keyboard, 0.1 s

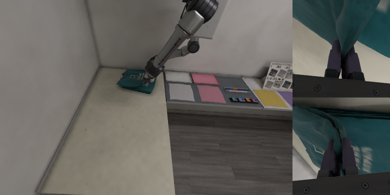R 92 813 1203, -50 86 12, 83 51 -21, 8. L 36 812 978, -50 85 12, 83 52 -19, 7. Base. Camera 935, 5 72 69, 100 -7 0

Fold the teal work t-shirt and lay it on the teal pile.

R> d10 f7 s2 x4 L> d10 f7 s2 j1 x1
